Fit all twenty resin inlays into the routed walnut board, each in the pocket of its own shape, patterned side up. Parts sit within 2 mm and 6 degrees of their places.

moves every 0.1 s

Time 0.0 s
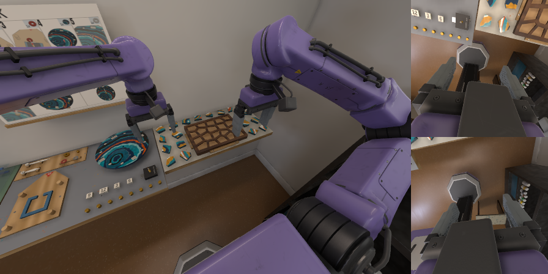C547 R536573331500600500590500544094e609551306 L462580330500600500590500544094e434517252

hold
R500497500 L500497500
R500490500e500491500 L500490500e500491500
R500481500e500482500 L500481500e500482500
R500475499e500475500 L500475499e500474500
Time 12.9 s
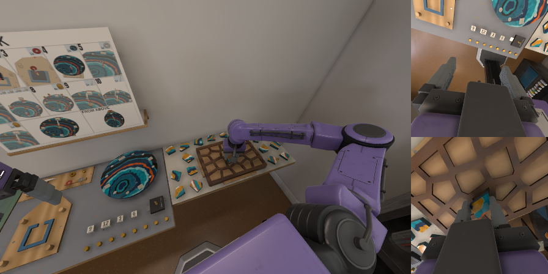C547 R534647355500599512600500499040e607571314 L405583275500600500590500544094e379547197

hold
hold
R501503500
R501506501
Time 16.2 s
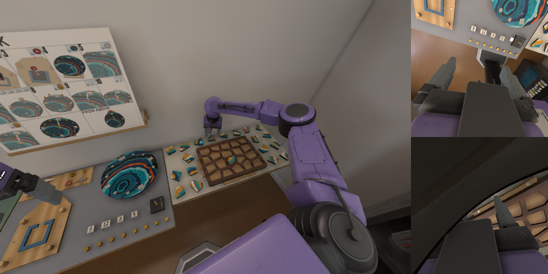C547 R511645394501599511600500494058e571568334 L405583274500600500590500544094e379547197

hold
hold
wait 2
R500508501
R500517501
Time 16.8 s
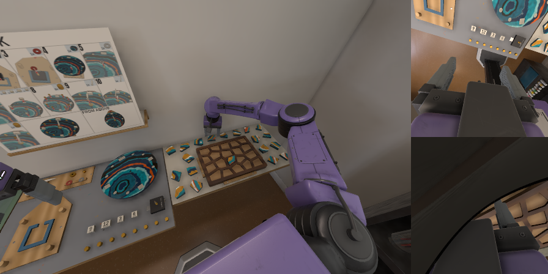C547 R511645395501599512600500494058e570568334 L405583275500600500590500544094e379547197

R500525501
R500527501
R500523501
R500516501
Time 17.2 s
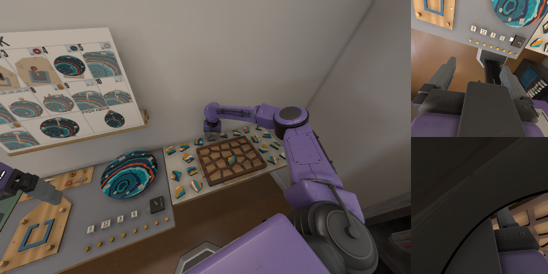C547 R511654395501599512600500494058e568572335 L405583274500600500590500544094e379547197

R500509500
R500504500501500500481
hold
hold
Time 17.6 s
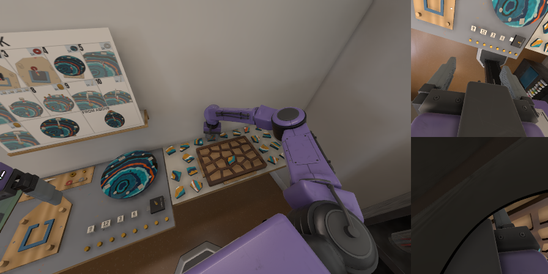C547 R511656396501599512600500494048e568573335 L405583275500600500590500544094e379547197

hold
R500499500
R500494500e504502499
R500486499e505498499
R501476498
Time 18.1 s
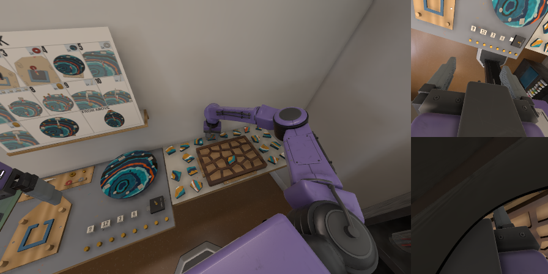C547 R511653395501599513600500494048e569572335 L405582274500600500590500544094e379547197

R504469496
R512472489499499500500
R523480482499498500500
R539490471499497500500
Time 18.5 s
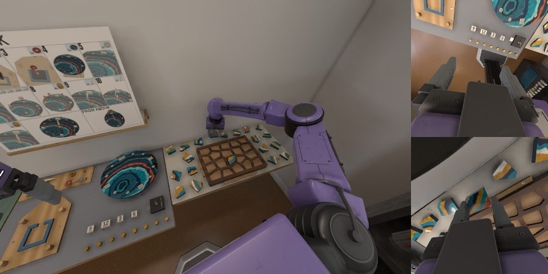C547 R516644392500599513600500496048e575567333 L405582275500600500590500544094e379547197

R551496462500496500500e562499474
R560499454499496500500e569504465
R563500450499496500500e571512456
R564500449499496499500e566516449
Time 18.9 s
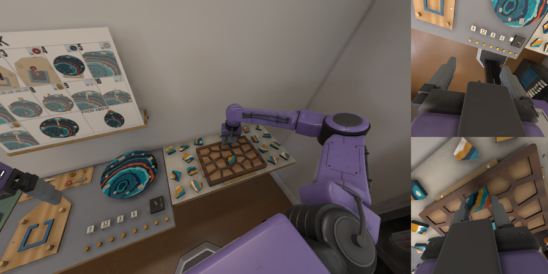C547 R535644376499599513600501501048e597568322 L405583275500600500590500544094e379547197

R564501449499495499500
R564502450499495499500
R563503450499495500500
R558505454499496499500e537531429
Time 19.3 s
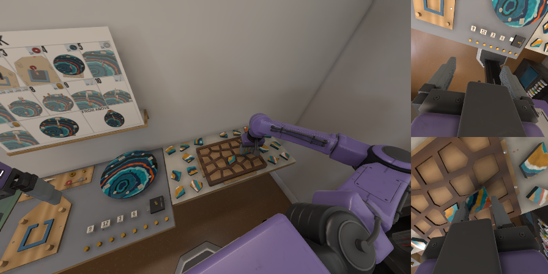C547 R557644360498599513600501506048e618577300 L405582274500600500590500544094e379547197

R551507460499497499500e526527434
R536507471499498499500
R522507483
R510505492
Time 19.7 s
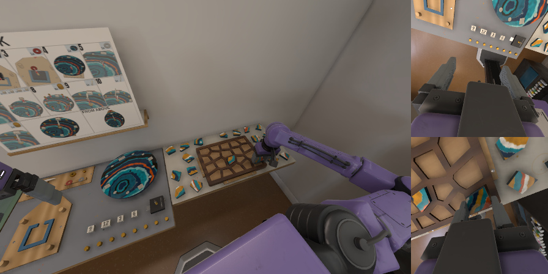C547 R568646351498599512600501509048e625585282 L405583275500600500590500544094e378547197

hold
hold
hold
hold
R500503500
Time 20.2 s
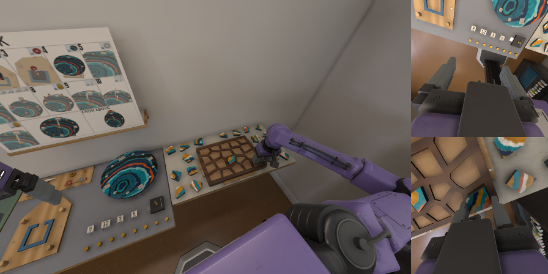C547 R570647350499599512600500509048e625586280 L405583275500600500590500544094e379547197

R500506500
R500508500
R500508500
R500507500
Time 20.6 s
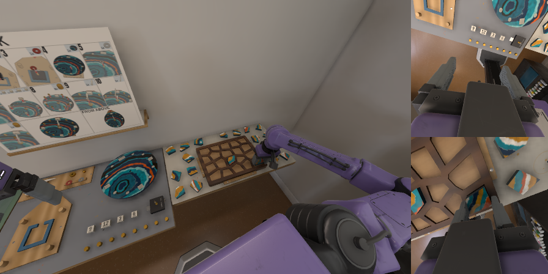C547 R570649350499599512600500509048e625585280 L405583274500600500590500544094e379547197

R500507500
R500506500
R500505500
hold
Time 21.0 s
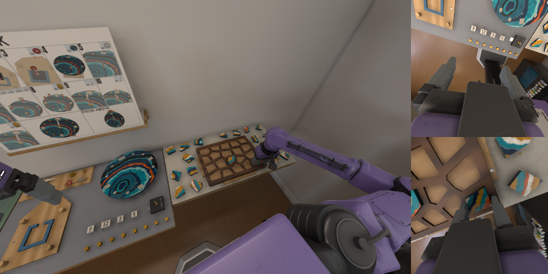C547 R570652350499599512600500509048e625585281 L405583274500600500590500544094e379547197

hold
hold
R500501500500499500510
R500501500500499500504
hold
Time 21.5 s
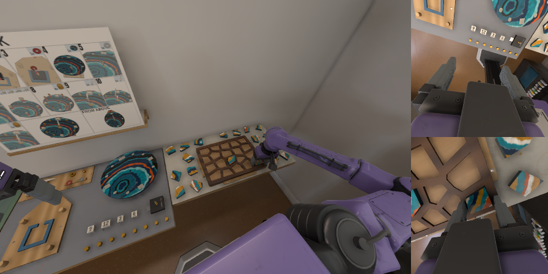C547 R570652350499599512600500510057e625585281 L405583275500600500590500544094e379547197

hold
R500498500
R500493500
R501487500500501500500
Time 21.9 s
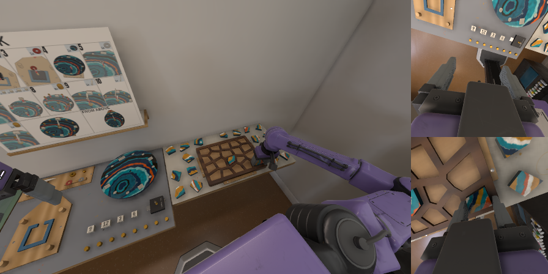C547 R570651350499599512600500510052e625585281 L405583274500600500590500544094e379547197

R501481501
R506482506499505500500
R515486515498510501500
R529493528497519502511
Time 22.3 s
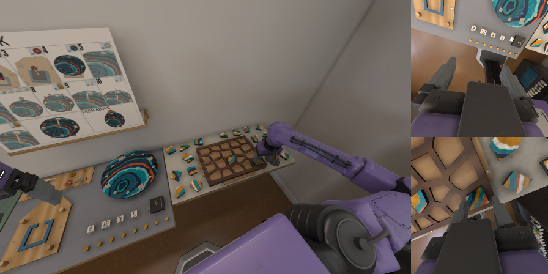C547 R572645352499599511600500505052e625585281 L405583275500600500590500544094e379547197

R543498541496528502500
R552500551495536502500
R557500556494539502500
R556500555495539501500
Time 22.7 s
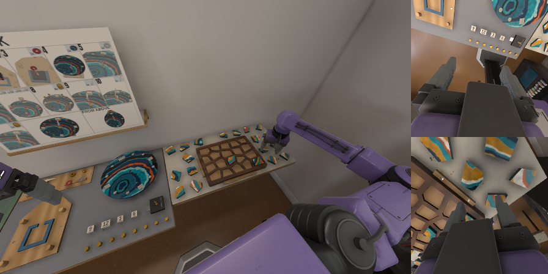C547 R585645365499600506596502473063e623582289 L405583275500600500590500544094e379547197

R552500551495535500500
R541500540497528500500
R528500526498519500500
R515500514500510499500
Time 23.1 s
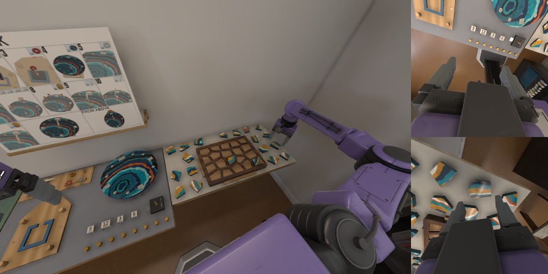C547 R603645382499600500577500436063e618577300 L405583274500600500590500544094e379547197

hold
R502500502501501499500
hold
hold
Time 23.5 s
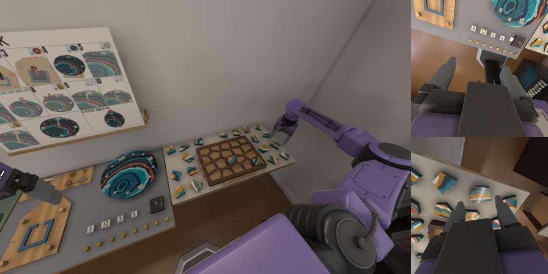C547 R604645384500600500575500433063e617576302 L405583275500600500590500544094e379547197

R501509500
R501517501
R501525501
R501526501500499500500
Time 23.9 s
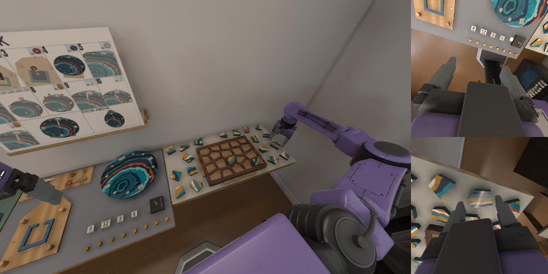C547 R604650384500600500575500433063e616576303 L405583275500600500590500544094e379547197

R501522500
R500516500
R500509500
R500504500500500500481
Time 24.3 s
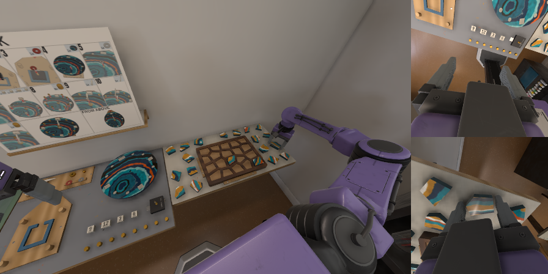C547 R605656384500600500575500434061e615576305 L405583274500600500590500544094e379547197

hold
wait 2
R500499500
R500494500
R500486500
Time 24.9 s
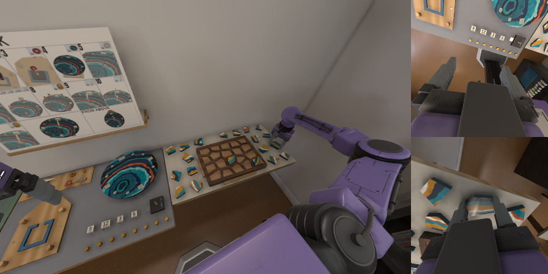C547 R605656384500600500575500434053e615576305 L405583274500600500590500544094e379547197

R499476500
R497469499500497500500
R490473498500489500500
R481480497500478500500
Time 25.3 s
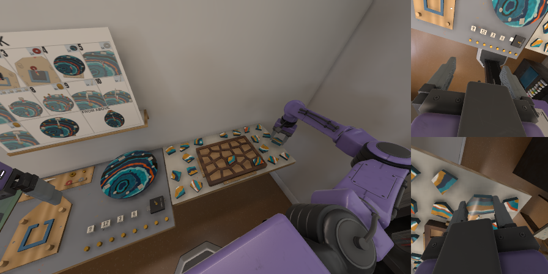C547 R603646384500600500580500440053e616576302 L405583275500600500590500544094e379547197

R468490496500464500500
R458496494499452500500
R450499493499443500500
R448499492499440500500
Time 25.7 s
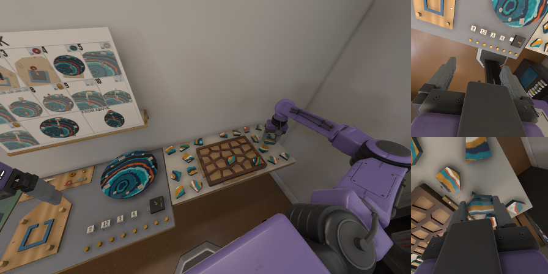C547 R589645382501600500600499492053e616576303 L405583274500600500590500544094e379547197

R447499493500438501500
R447499493500438501500
R447500493500438501500
R447500492500439500500
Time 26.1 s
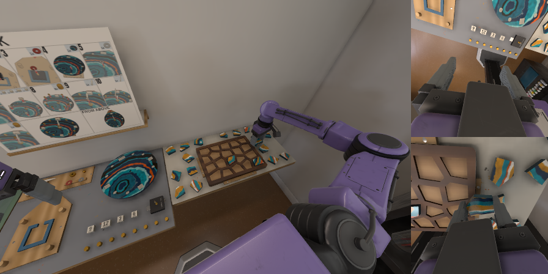C547 R573645380500600500584500554053e613574308 L405583275500600500590500544094e379547197

R447500492500439500500
R446500492500438500500e483497520
R447500492500438500500e481497520
R447500492500438501500
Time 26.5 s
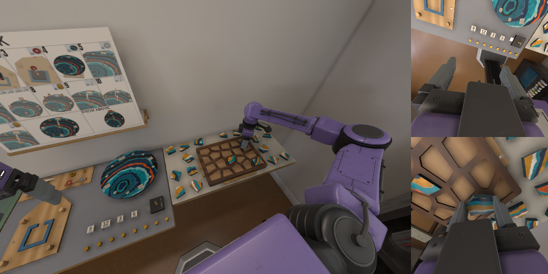C547 R554645377501600500525500597053e607572314 L405583275500600500590500544094e379547197

R447499492500439501500
R447499492500439501500
R447500492500438500500
R447500493500438500500e471501521
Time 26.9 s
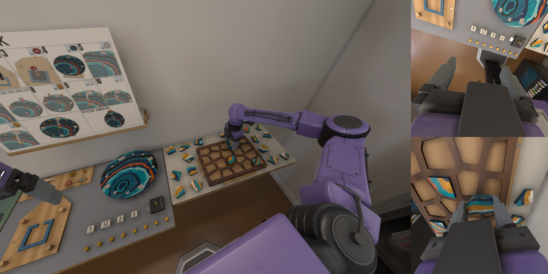C547 R534645374500600500446500584053e598570322 L405583275500600500590500544094e379547197

R446500493500438500500
R447500493500439501500
R447500492500438501500
R448501492500439501500e466504516
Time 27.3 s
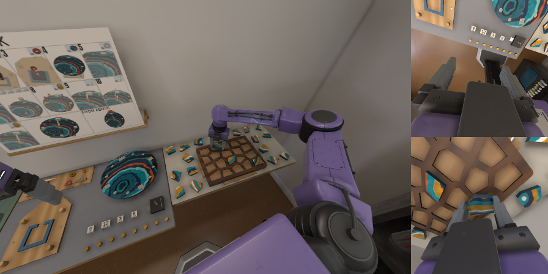C547 R515645371500600499403500525053e587570328 L405583274500600500590500544094e379547197

R452503493500444500500e465508515
R458506494500452501500e469510512
R470506496501465501500e478509508
R482506497501479501500
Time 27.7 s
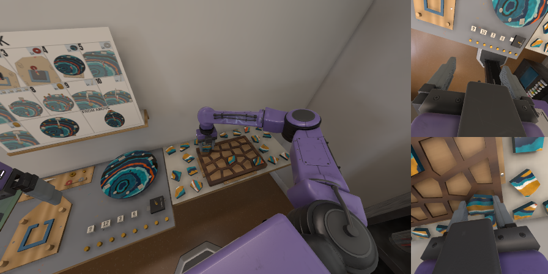C547 R502647369500600500404500472053e576573333 L405583274500600500590500544094e379547197

R492503498501490501500
hold
R500500500
hold
hold
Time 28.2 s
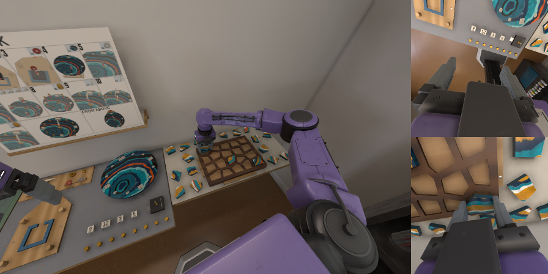C547 R501647369500600500406500466053e575574333 L405583274500600500590500544094e379547197

R500503500
R500506500500501500500
R500509500
R500509500
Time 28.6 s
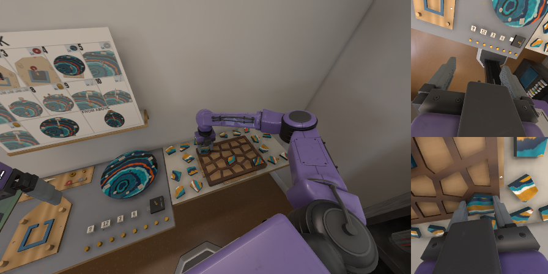C547 R501649369500600500406500467053e574574333 L405583275500600500590500544094e379547197

R500508500
R500507500
R500506500
R500505500
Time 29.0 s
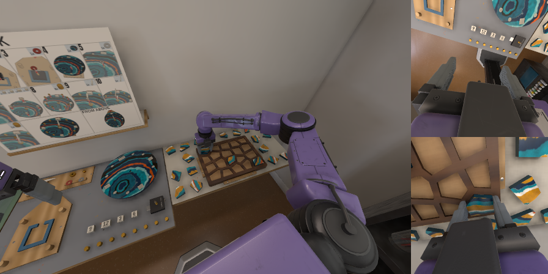C547 R501652369500600500406500467053e574575334 L405583275500600500590500544094e379547197

hold
hold
hold
R500500500500500500510
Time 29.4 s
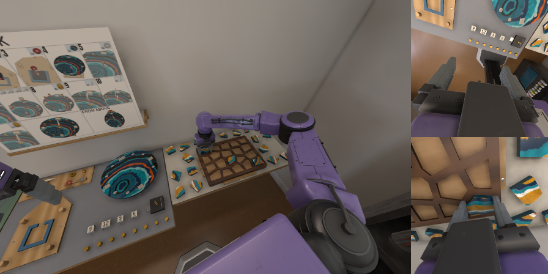C547 R501652369500600500406500467054e574575334 L405583275500600500590500544094e379547197

R500500500500500500505
hold
R500496500
R500490500
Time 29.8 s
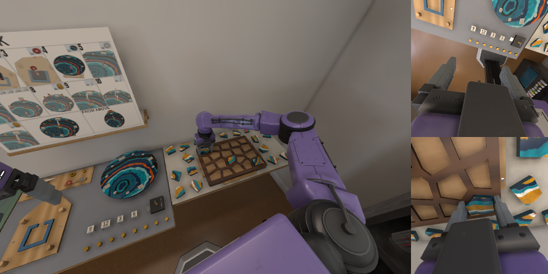C547 R501652369500600500406500467058e574575334 L405583274500600500590500544094e379547197

R500483499
R498480497
R492484487500499500500
R485490475500498500497
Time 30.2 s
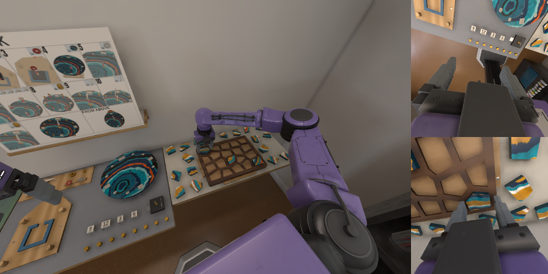C547 R500646368500600500406500467058e574572333 L405583275500600500590500544094e379547197

R475495457500496500500e492497502
R468498444499495500500e487497503
R466499439499495500500e482498504
R469500444499495500500e480496504
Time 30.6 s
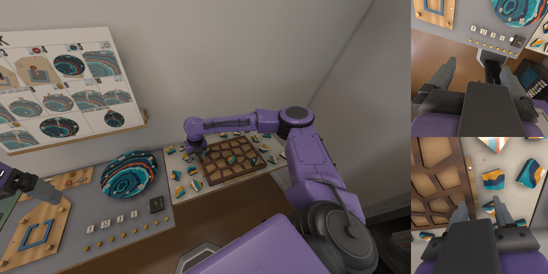C547 R489645349500600500408500462055e570571334 L405582275500600500590500544094e379547197

R478500459e483497503
R487500475500498500500e487498502
hold
R498500496
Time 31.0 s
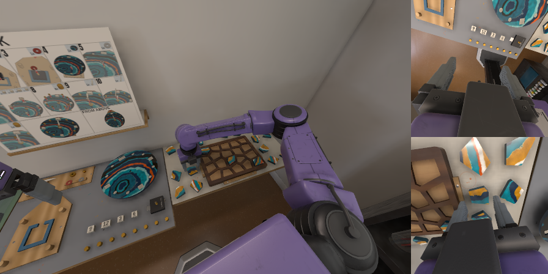C547 R484645340500600500409500459055e566570335 L405583275500600500590500544094e379547197

hold
hold
R500500500
R500501500
R501508500
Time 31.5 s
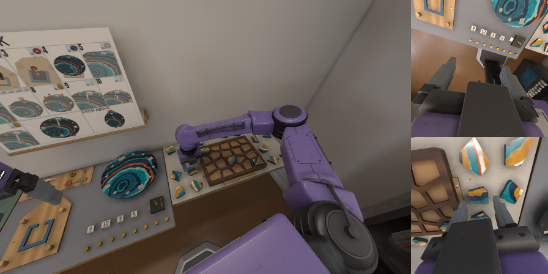C547 R484645340500600500409500459055e566570335 L405583275500600500590500544094e379547197

R501517500
R501524500
R501526500
R501522500
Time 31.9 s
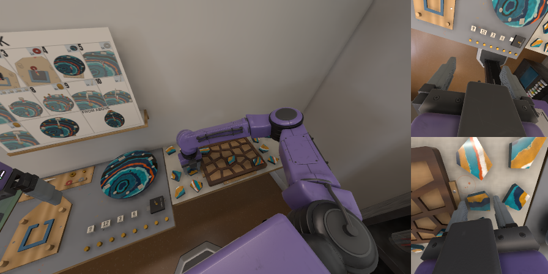C547 R485653340500600500409500459055e565573335 L405583274500600500590500544094e379547197

R501516501e499510501
R500509500e500507500
R500504500500500500481e499504500
R500501500e499501500
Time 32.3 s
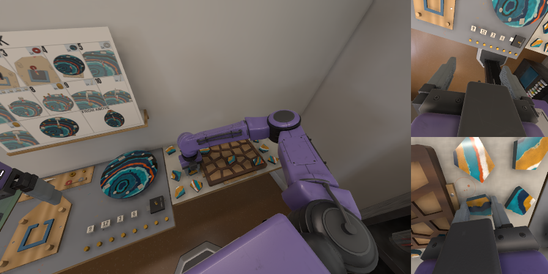C547 R484656340500600500409500459046e564575335 L405582274500600500590500544094e379547197

Re500501500
hold
R500499500
R500494500
R500486500
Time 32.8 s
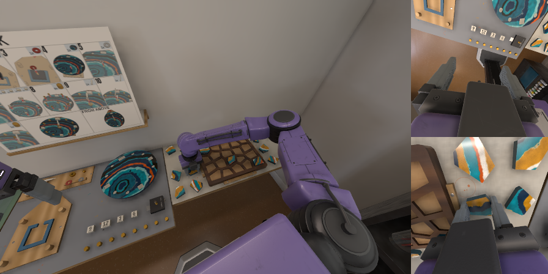C547 R485656340500600500409500459046e564575335 L405582274500600500590500544094e379547197

R501476500500501500500
R502470500500503500500
R507473500500511500500
R514480500500521500500e514489497
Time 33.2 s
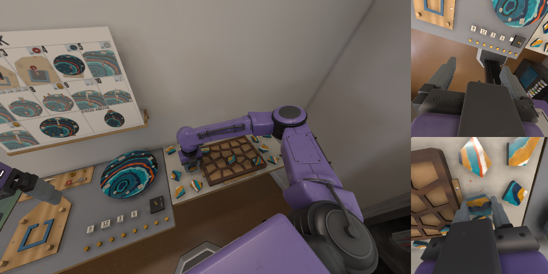C547 R485647340500600500407500463046e566570335 L405582275500600500590500544094e379547197

R524489502500535500500e522492495
R532495503500546500500e530491492
R537500503499554500500e531491490
R539500502499557500500e533492488
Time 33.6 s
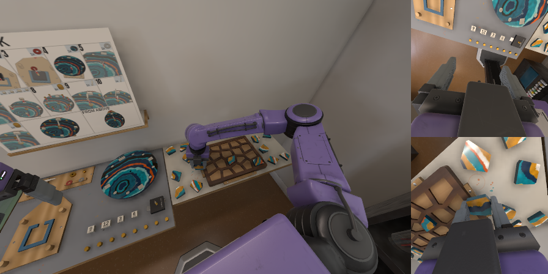C547 R495645341499600500401499511046e576567333 L405583274500600500590500544094e379547197

R539500502499558499500e533494487
R540500502500559499500e534495485
R540500502500559499500e535498483
R540500502500559500500
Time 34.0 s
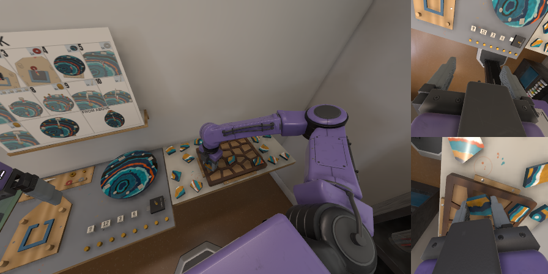C547 R508645342500600500431499573046e588566327 L405583275500600500590500544094e379547197

R539500502499559500500
R539500502499559500500
R539500502499559499500
R540500502500559499500e531509475
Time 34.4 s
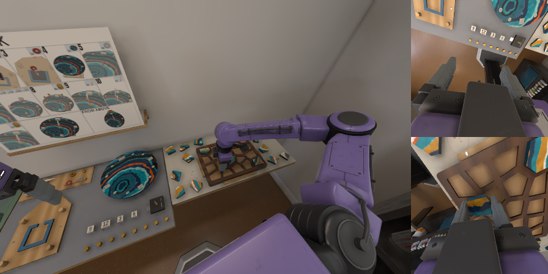C547 R520645342499600500486500599046e600566320 L405583274500600500590500544094e379547197

R540500502500559499500e531514473
R539501502500558499500
R536504502500553499500
R531506502500546500500
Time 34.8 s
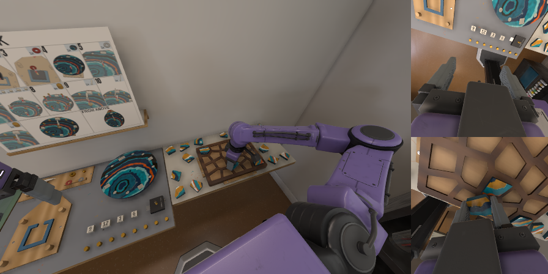C547 R535645343500600500560500580046e610571310 L405582275500600500590500544094e379547197

R522507502500533500500
R514506501500520500500
R507504500500509499500
R502502500
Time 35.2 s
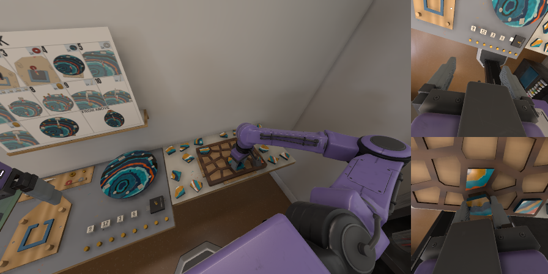C547 R541647343500600500581500558046e614574306 L405582275500600500590500544094e379547197

hold
hold
hold
R500503500
R500506499500501500500
